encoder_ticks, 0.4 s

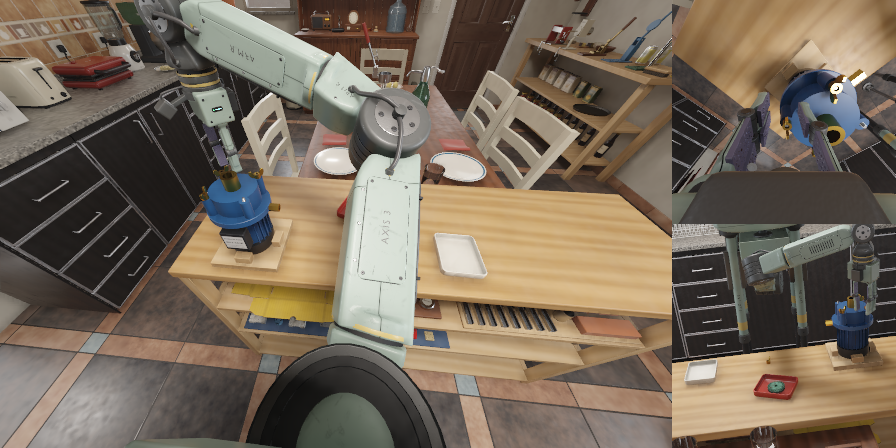R joints 13 116 -75 80 -66 107 -60, 666 283 220, 0 0 -100, -71 -71 -1, 36. Torso joints 601. Base. Head 5 47. Camera 235 6 490, 68 6 -73, 9 -100 0
2190,3362,1196,2962,1294,3271,1364,36,601,0,0,2048,2105,2581

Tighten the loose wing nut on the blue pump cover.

2180,3375,1189,2994,1319,3254,1406,36,599,0,0,2048,2105,2580
